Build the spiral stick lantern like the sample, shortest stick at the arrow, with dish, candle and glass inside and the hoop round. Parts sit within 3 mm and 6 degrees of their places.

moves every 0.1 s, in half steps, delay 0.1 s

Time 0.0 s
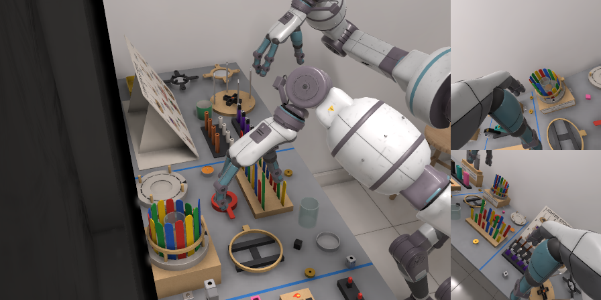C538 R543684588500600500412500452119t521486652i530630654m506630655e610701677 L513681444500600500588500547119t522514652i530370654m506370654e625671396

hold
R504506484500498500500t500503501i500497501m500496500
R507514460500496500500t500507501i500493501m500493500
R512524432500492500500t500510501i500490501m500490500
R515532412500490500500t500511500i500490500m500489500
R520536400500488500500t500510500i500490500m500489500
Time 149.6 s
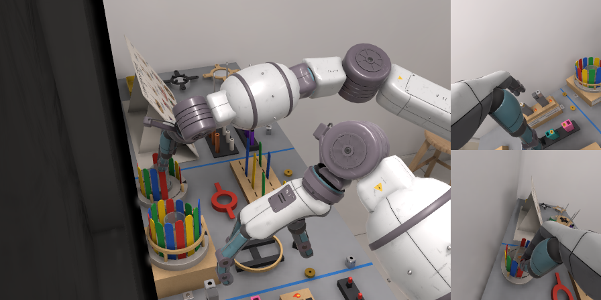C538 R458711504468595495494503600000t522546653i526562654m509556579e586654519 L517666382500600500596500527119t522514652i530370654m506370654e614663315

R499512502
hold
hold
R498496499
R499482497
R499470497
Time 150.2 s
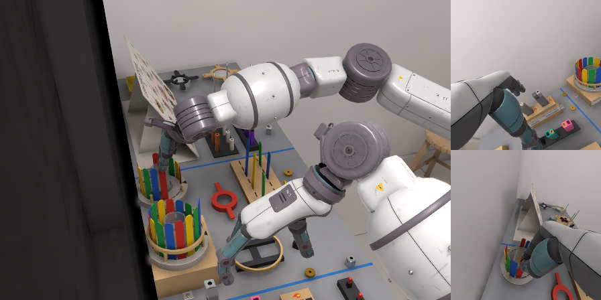C538 R458711504468595495494503600000t522545653i526562654m509556579e586653519 L517666382500600500596500527119t522514652i530370654m506370654e614663315

R501464496
R503474499
hold
hold
hold
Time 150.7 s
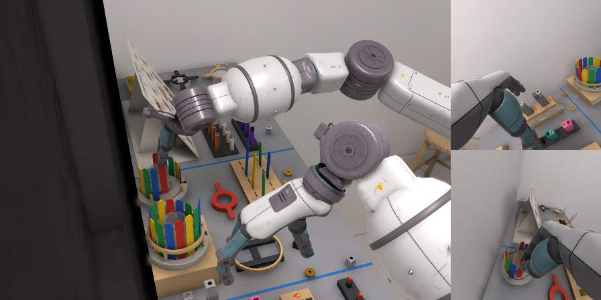C538 R459705504468595495494503600000t522545653i526562654m509556579e586651519 L517666382500600500596500527119t522514652i530370654m506370654e614663315

hold
R501506496
R502514494
R502520494
R501520498
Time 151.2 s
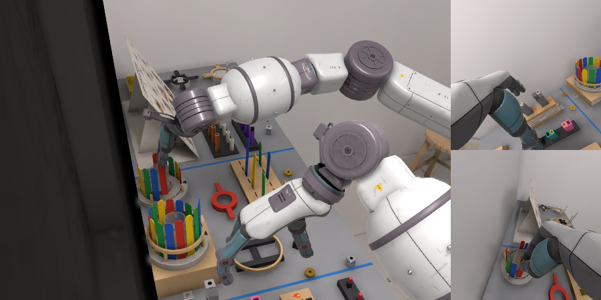C538 R459707503468595495494503600000t522545653i526562654m509556579e586652519 L517666382500600500596500527119t522514652i530370654m506370654e614663315

R499520502
R500520504
R500520504
R499518504
R499512504
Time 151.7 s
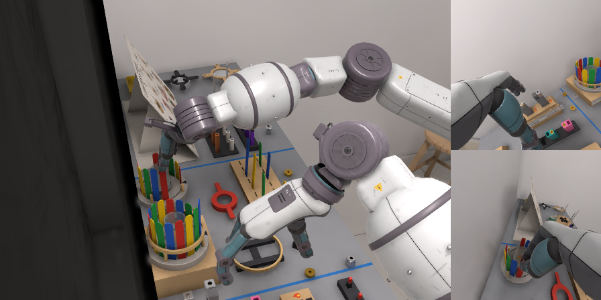C538 R459711504468595495493503600000t522546653i526562654m509556579e586653520 L517666382500600500596500527119t522514652i530370654m506370654e614663315

hold
hold
hold
R498498499
R498482499
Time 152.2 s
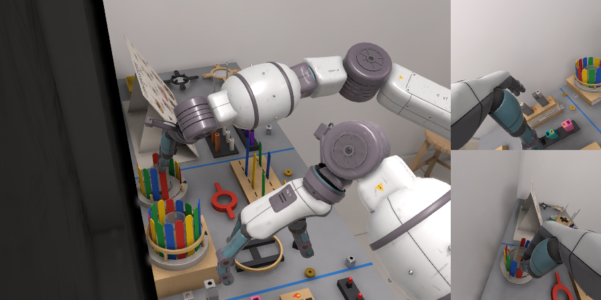C538 R459711504468594495494503600000t522546653i526562654m509556579e586653520 L517666382500600500596500527119t522514652i530370654m506370654e614663315

R499470497
R501464496
R503476497
hold
R499500502
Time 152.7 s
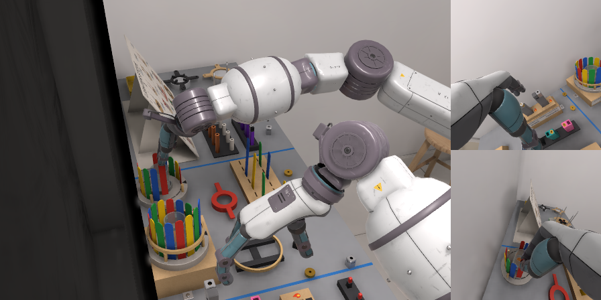C538 R459705503468595495494503600000t522546653i526562654m509556579e586651519 L517666382500600500596500527119t522514652i530370654m506370654e614663315

hold
hold
hold
hold
R500498500
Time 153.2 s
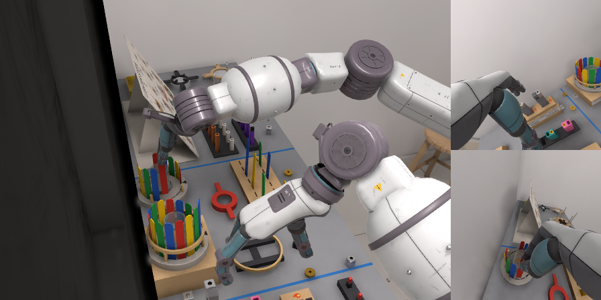C538 R459705504468595495494503600000t522546653i526562654m509556579e586651519 L517666382500600500596500527119t522514652i530370654m506370654e614663315

hold
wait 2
R499508497
R497514497
R496520499
R497520501
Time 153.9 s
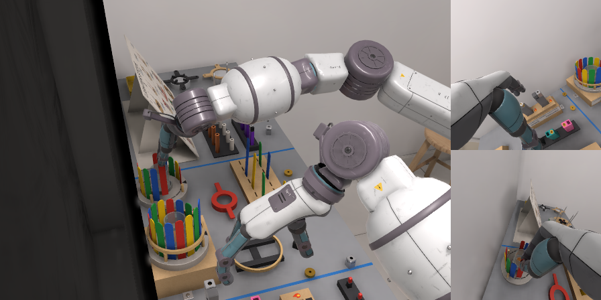C538 R458707503468595495493503600000t522546653i526562654m509556579e586652518 L517666382500600500596500527119t522514652i530370654m506370654e614663315

R499520502
R500520504
R500520504
R500518506
R499512502
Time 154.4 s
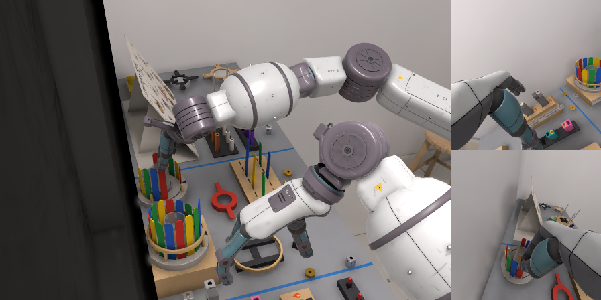C538 R458711504468595495494503600000t522546653i526562654m509556579e586653519 L517666382500600500596500527119t522514652i530370654m506370654e614663315

hold
hold
R497512501
R497510501
R498498499
R498482499e501498498
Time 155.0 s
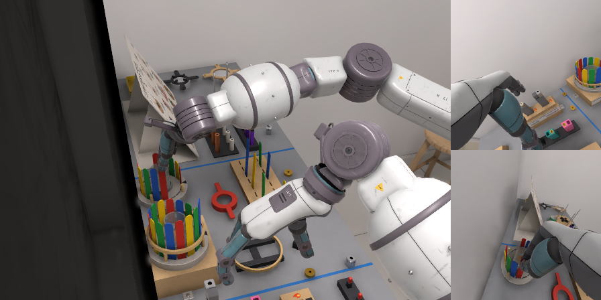C538 R458711504468595495494503600000t522546653i526562654m509556579e586653519 L517666382500600500596500527119t522514652i530370654m506370654e614663315

R499470497
R501464498
R501474498
hold
R500500500
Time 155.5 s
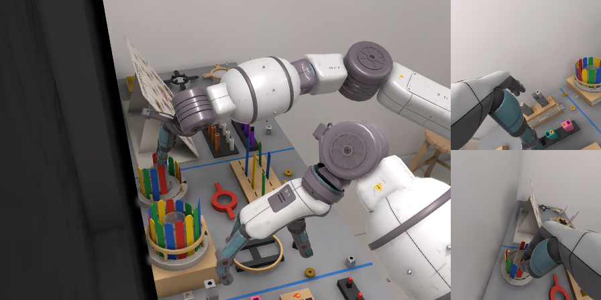C538 R458705504468595495494503600000t522546653i526562654m509556579e586652518 L517665382500600500596500527119t522514652i530370654m506370654e614663315

hold
hold
hold
R501506496t502515496i500494498
R501514492
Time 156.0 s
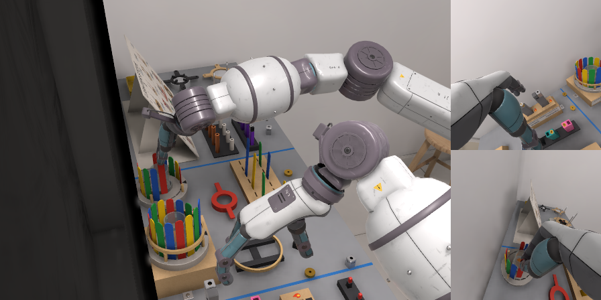C538 R458705504468595495494503600000t522546653i526562654m509556579e586652518 L517666382500600500596500527119t522514652i530370654m506370654e614663315

R500520494
R499520497
R499520502
R500520504
R500518504
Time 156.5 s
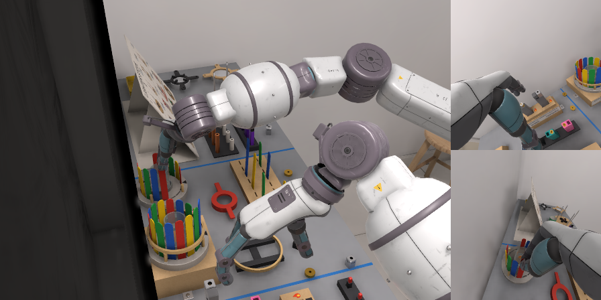C538 R458710503468595495494503600000t521547653i525563655m509556579e586653519 L517666382500600500596500527119t522514652i530370654m506370654e614663315

R499518504
R499514502
hold
hold
hold
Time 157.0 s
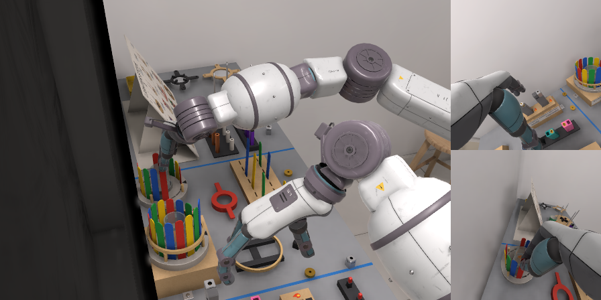C538 R459711504468594495494503600000t521547653i525563655m509556579e586654519 L518666382500600500596500527119t522514652i530370654m506370654e614663315

R496498500500502500500
R498482499500506500500
R498468499500506500500
R501462498501506498500
R500474500
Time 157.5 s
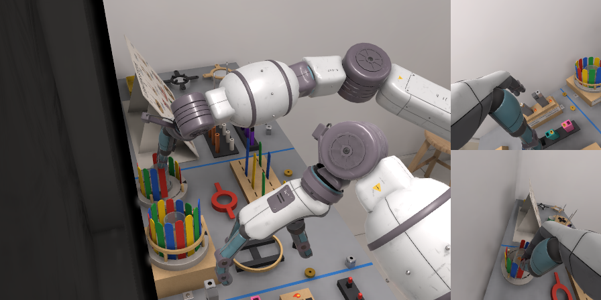C538 R458706504468595496497503600000t521547653i525563655m509556579e585652517 L517666382500600500596500527119t522514652i530370654m506370654e614663315

R501490498
hold
hold
hold
hold
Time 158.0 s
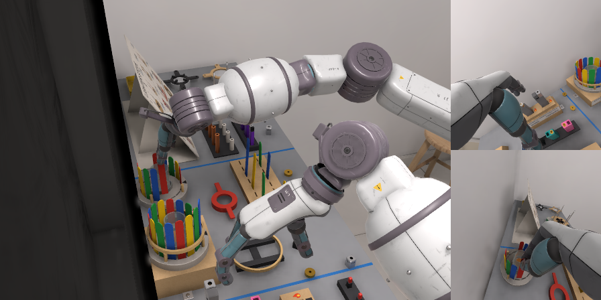C538 R458705504468595496498503600000t521547653i525563655m509556579e585652516 L517666382500600500596500527119t522514652i530370654m506370654e614663315

R500506496502500501500
R498514493504500501500
R498520493
R499520497
R499520502
R500518504
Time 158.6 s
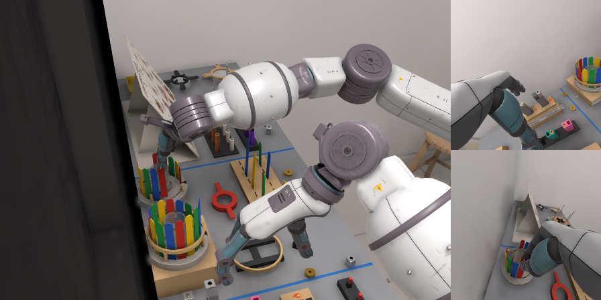C538 R458709503468595498498501600000t521547653i525563655m509556579e584653516 L517666382500600500596500527119t522514652i530370654m506370654e614663315

R500518504
R499518504
R499512504
hold
R500500500
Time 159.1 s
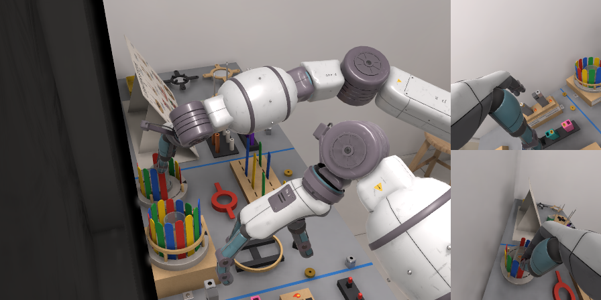C538 R458713504468595498498501600000t521547653i525563655m509556579e584654517 L517666382500600500596500527119t522514652i530370654m506370654e614663315

hold
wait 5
R501506498t502507498i501496499
R503510497t500501500i500501500
R505512498t500499500
Rt500499500
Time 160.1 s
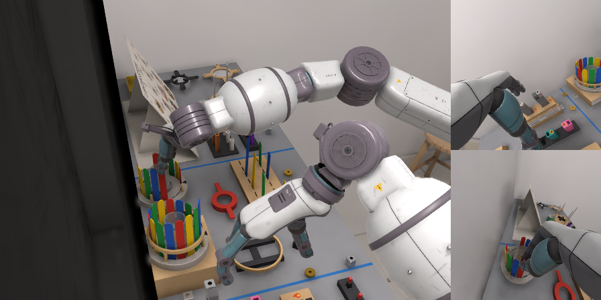C538 R458714503468595498498501600000t521546653i525564655m509556579e584655517 L517666382500600500596500527119t522514652i530370654m506370654e614663315

R503504499i499502501
Rt500500499i499504501
R500498500t501497499i499508501m500500501
R500492500t501491500i498516501m500499506
R500476500t500490500i498513499m500500507
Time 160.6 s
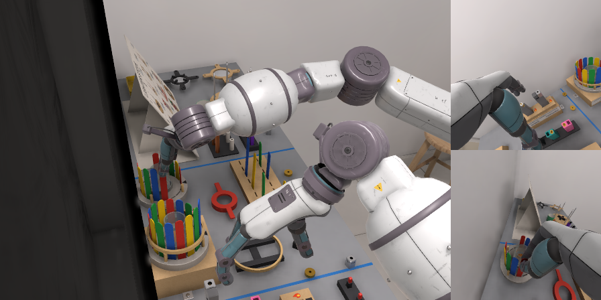C538 R458714503468595498498501600000t521543653i525568655m509556579e584654517 L517666382500600500596500527119t522514652i530370654m506370654e614663315

R500456500t500494500i499507499m500500506
R500436500500494500500t500499500m500499508
R504424500501486498500t500502500m500498505
R514414503503476497500t500503500m500499505
R525412508504468495500t500503500e534466544
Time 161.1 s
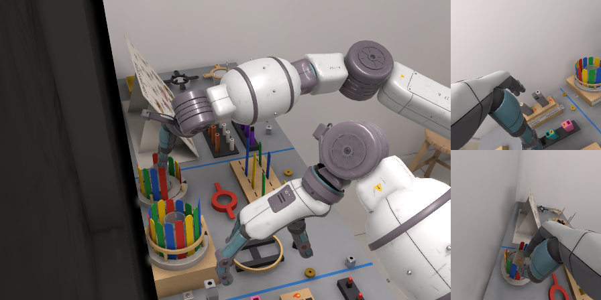C538 R459700503469595496492501600010t521536653i523578655m509554590e588648519 L517666382500600500596500527119t522514652i530370654m506370654e614663315

R539430511506462496500m500500502e545476567
R550458515506460496500
R556482516508460497500
R559492514509460495500
R561496513509460495500
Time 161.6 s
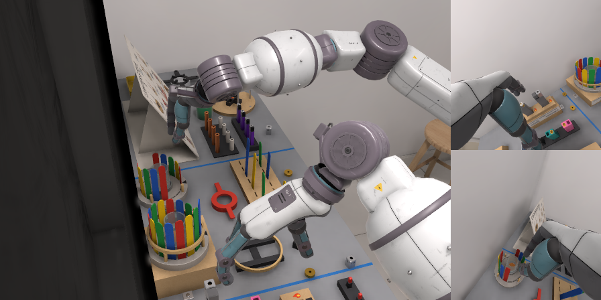C538 R471688506474596493459495591007t521539653i523578655m509554592e601644538 L517666383500600500596500527119t522514652i530370654m506370654e614663315

R561496513507460494500
R563498514506462496500
R563498514506462496500
R561498513507460494500
R561496515507460494500
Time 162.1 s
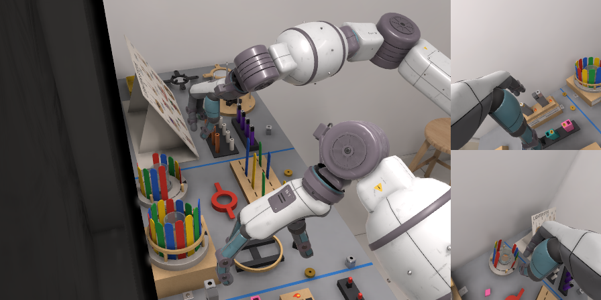C538 R487687509480598492431491572007t521539653i523578655m509554592e616649556 L517666382500600500596500527119t522514652i530370654m506370654e614663315

R561498515509460495500
R561498513509460495500
R561498513507460494500
R561496513506460496500
R561498515506462496500
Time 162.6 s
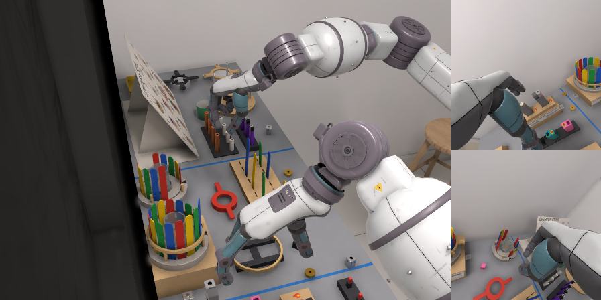C538 R503686512487599494410490542007t521539653i523578655m509554592e629659570 L517666382500600500596500527119t522514652i530370654m506370654e614663315

R561502513507462494500
R556516511507460494500
R549534511509460495500
R535562509508464497500
R523582507505470498500
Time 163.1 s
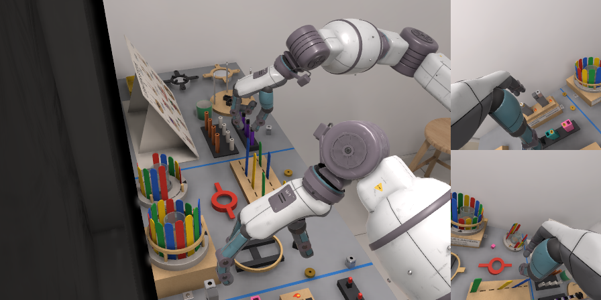C538 R517691515491600498401491508007t521539653i523578655m509554592e640672579 L517666382500600500596500527119t522514652i530370654m506370654e614663315

R510580502503478499500
R504562500503486499500
R501534498500492500500
hold
R500498500500500500500
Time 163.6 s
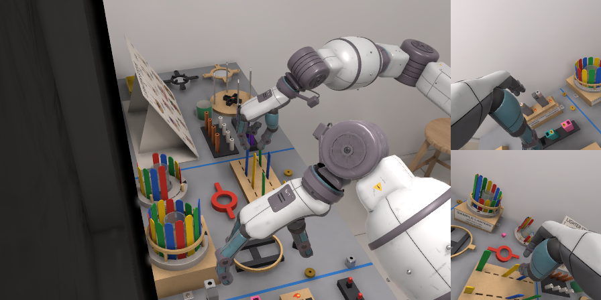C538 R519706515492600499401492493007t521539653i523578655m509554592e643679581 L517666382500600500596500527119t522514652i530370654m506370654e614663315

hold
hold
R498514499i500499500
R498526499t500504500i500496500
R501536498
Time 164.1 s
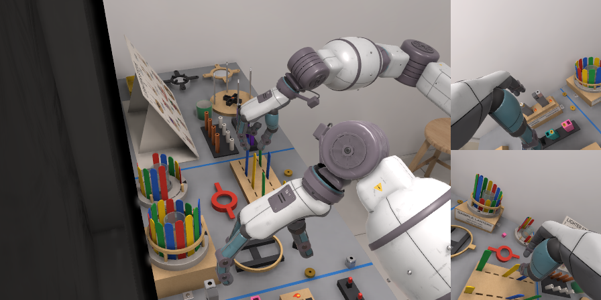C538 R519707515492600500401492493007t521539653i523577655m509554592e643680581 L517666382500600500596500527119t522514652i530370654m506370654e614663315

R501534498t500504500i501496500
R500528500t500504500i501496500
R500516500i501496500
R500508500t500504500i500496500
R500500500t500504500i500496500
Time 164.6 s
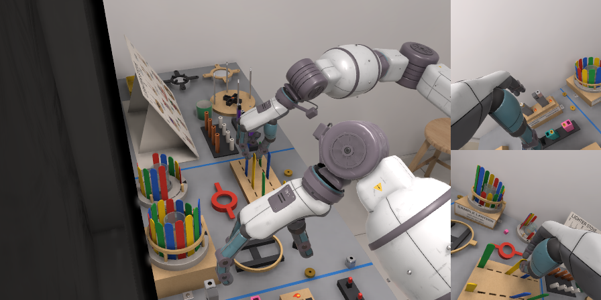C538 R519714515492600500401492493000t522545653i525572655m509554592e644681582 L517666382500600500596500527119t522514652i530370654m506370654e614663315

R500486500t500504500i500496500
R500468500t500504500i501496500
R501458498500502500500t499500500i500498500
R499452497500506500500t500503498i501496498m500500499
R490438498500514500500t500508497i501492497m500500496e479470488
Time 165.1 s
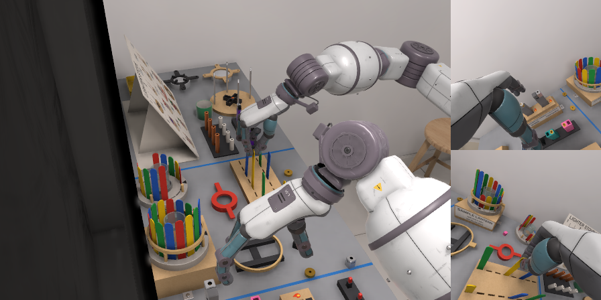C538 R519708515492600500400492494000t521548653i525568655m509554592e643679581 L517666382500600500596500527119t522514652i530370654m506370654e614663315

R480424496500522500500t501512496i502490496e468454479
R460428493500532500500m500500496e455432467
R442442488502538501500m500500496e444422457
R427462484502540501500t501509497m500500496
R420478484502540501500m500500496
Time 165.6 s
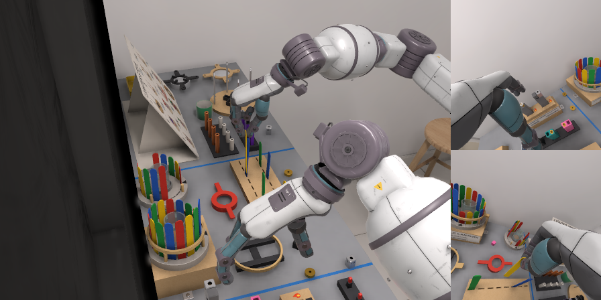C538 R510691514492600501402492519000t521550652i525566655m509554586e631663572 L517666382500600500596500527119t522514652i530370654m506370654e614663315

R416484484502542501500m500500496
R416484484502542501500
R417486482501542503500m500500496
R418486485501542503500
R418486485502540501500
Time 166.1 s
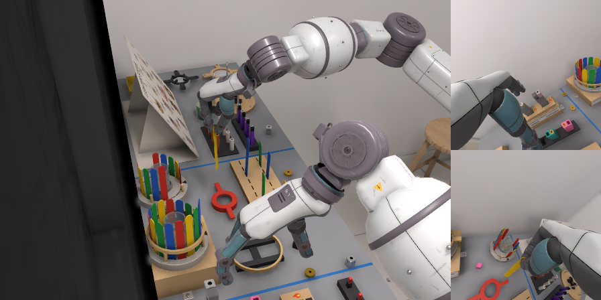C538 R489687510493600504415492552000t522549652i525566654m509554581e613646552 L517666382500600500596500527119t522514652i530370654m506370654e614663315

R417486487502540501500t502509497m500502499
R418492485504542501500e423482390
R422500486504542501500
R430528486502540501500
R443552491501538503500
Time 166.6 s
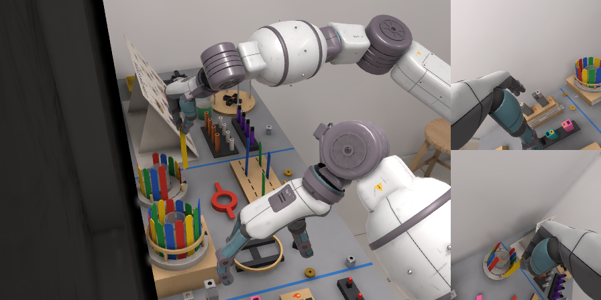C538 R469684507495600507439492579000t522549653i525566654m509556579e593641524 L517666382500600500596500527119t522514652i530370654m506370654e614663315

R465570495503530503500
R485568500504520501500
R497560503
R501546503
R502528501
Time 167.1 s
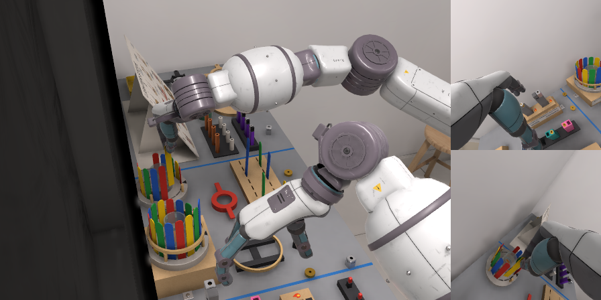C538 R463700506496600509455490589000t522549653i525566654m509556579e587648517 L517666382500600500596500527119t522514652i530370654m506370654e614663315

R500510500
hold
hold
R501510496
R502518494
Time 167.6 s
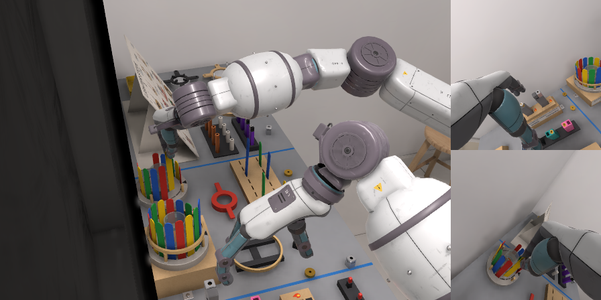C538 R463702506496600509455490589000t522549653i525566654m509556579e587648517 L517666382500600500596500527119t522514652i530370654m506370654e614663315

R501524496
R500522500
R499522502
R499520502
R497520501
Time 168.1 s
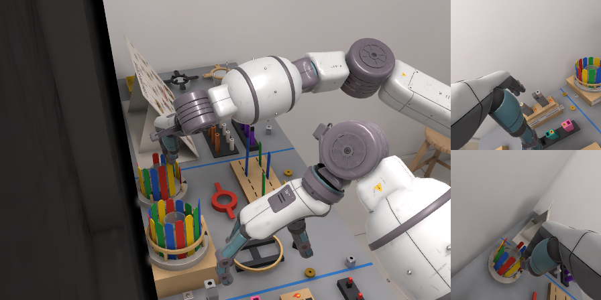C538 R463707505496600509455490589000t522549653i525566654m509556579e586650518 L517666382500600500596500527119t522514652i530370654m506370654e614663315

R497518503
R497512503
hold
hold
hold
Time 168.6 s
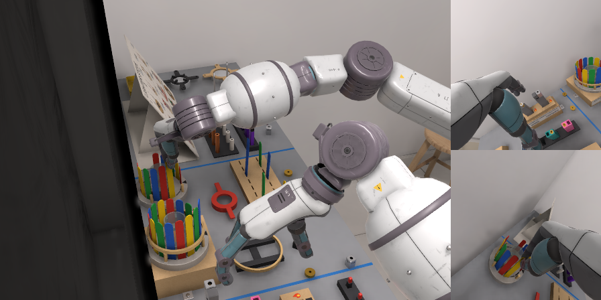C538 R463711506496600509455490589000t522549653i525566654m509556579e586651518 L517666382500600500596500527119t522514652i530370654m506370654e614663315

hold
R501504498t502507498i501493498
R501510498t500502499i500498499
R503510499t500499500i500501500
R503508499
Rt500499500i500501500
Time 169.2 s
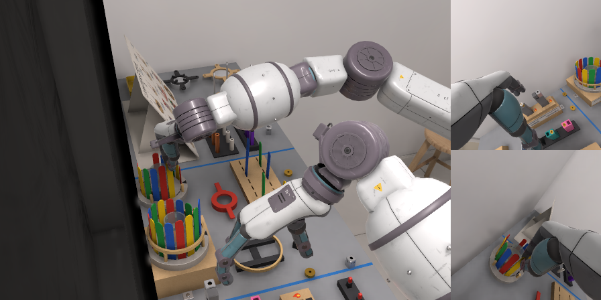C538 R463713505496600509455490589000t522548653i525568655m509556579e586652518 L517666382500600500596500527119t522514652i530370654m506370654e614663315

hold
R500498500t500497500i499503500
R500492500t500493500i499507500m500499504
R500476500t500492500i499508500m500500507
R500458500m500497507
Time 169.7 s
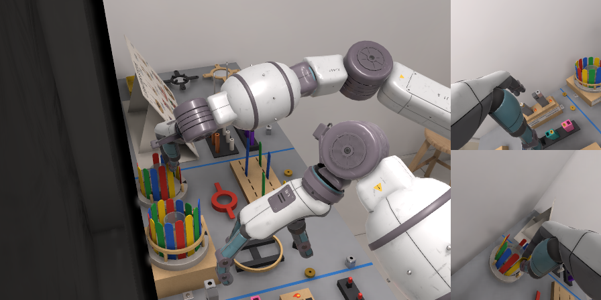C538 R463711505496600509455490589003t521542653i524574655m509555583e586651518 L517666382500600500596500527119t522514652i530370654m506370654e614663315

R503442499500494500500m500499507
R510432497500486500500m499501504
R527428496500476500500m499502504
R548430493500468500500m500500503
R568450492498462499500m500499503
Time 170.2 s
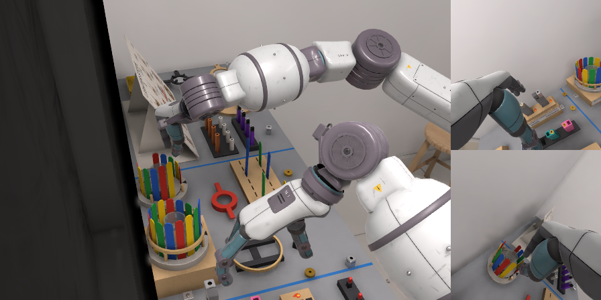C538 R468695504495599509442490581007t522539653i524577655m508555591e593643525 L517666382500600500596500527119t522514652i530370654m506370654e614663315

R580472488498460499500
R584490488498462499500m500500501e568510600
R585496486498462499500m500500501e566522595
R587498487499460497500
R588498485499460497500
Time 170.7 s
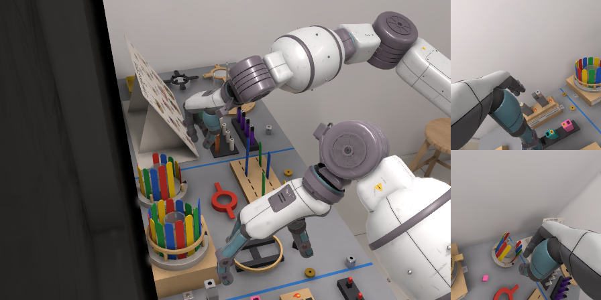C538 R489690501492599506418490556006t522539653i524577655m508554593e610645549 L517666382500600500596500527119t522514652i530370654m506370654e614663315

R588496485499460497500
R589498486499462497500
R589498486497462497500
R587500487497460497500
R582506487499460497500
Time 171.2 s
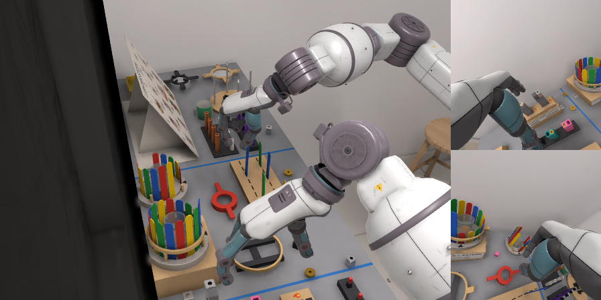C538 R511689496491600503404491525006t522539653i524577655m508554593e626654566 L517666382500600500596500527119t522514652i530370654m506370654e614663315

R578518488499462497500
R563542488499464497500
R546564492497466497500
R525568497497476497500
R511556500499484497500
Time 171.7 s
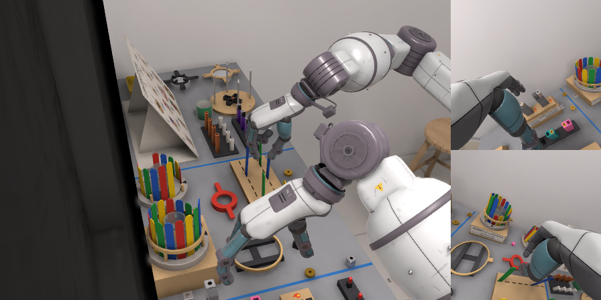C538 R525700494491600500400491496006t522539653i524577655m508554593e636669576 L517666382500600500596500527119t522514652i530370654m506370654e614663315

R503532499
hold
R500502500
hold
hold
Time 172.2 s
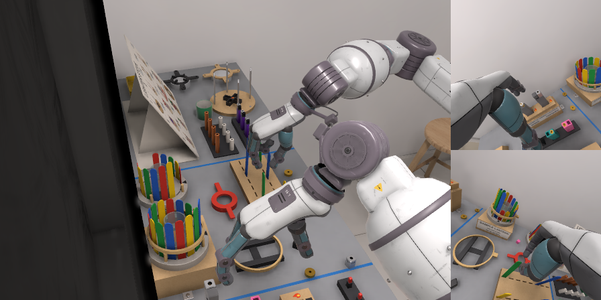C538 R526704494492600500401492493006t522539653i524577655m508554593e637670577 L517666382500600500596500527119t522514652i530370654m506370654e614663315

hold
R498514499t500502500i500498500
R499526497t500503500i500496500
R500536500
R500534500t500503500i500496500
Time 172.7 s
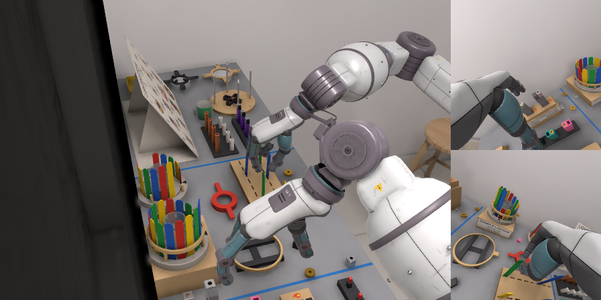C538 R526708493492600500401492493002t522541653i524574655m508554593e637672577 L517666382500600500596500527119t522514652i530370654m506370654e614663315

R500528500i501496500
R501518498t500503500i501496500
R500508500i501496500
R500500500t499503500i500496500
R500486500i500496500e496504499
